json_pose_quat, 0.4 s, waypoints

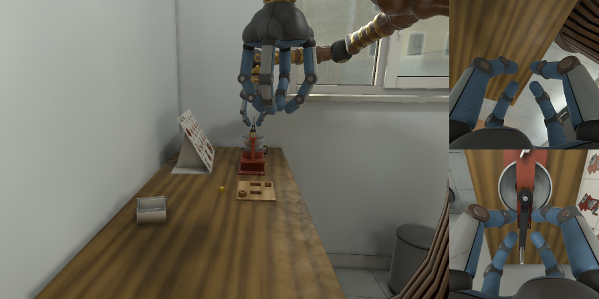R 709 -303 212, -1 3 -100, 91 -41 -3, 41, tips 0 -30 179, 30 0 179, 0 30 179, -30 0 179. L 413 417 367, 0 0 -100, 0 -100 0, 36, tips 0 28 179, 27 0 179, 0 -27 179, -27 0 179. Base. Camera 257 990 420, 41 -88 -24, -91 -42 0
{"right": {"position": [0.709, -0.303, 0.212], "rotation": [0.017, -0.838, -0.545, -0.003], "gripper": 0.041, "thumb": [0.000, -0.030, 0.179], "index": [0.030, 0.000, 0.179], "middle": [0.000, 0.030, 0.179], "ring": [-0.030, 0.000, 0.179]}, "left": {"position": [0.413, 0.417, 0.367], "rotation": [0.001, 1.000, 0.000, -0.001], "gripper": 0.036, "thumb": [0.000, 0.028, 0.179], "index": [0.027, 0.000, 0.179], "middle": [0.000, -0.027, 0.179], "ring": [-0.027, 0.000, 0.179]}, "base": [0.000, 0.000, 0.000]}

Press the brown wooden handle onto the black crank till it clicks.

{"right": {"position": [0.711, -0.323, 0.270], "rotation": [0.013, -0.758, -0.652, -0.001], "middle": [0.000, 0.030, 0.178], "ring": [-0.030, 0.000, 0.178]}, "left": {"gripper": 0.035, "thumb": [0.000, 0.027, 0.179]}}
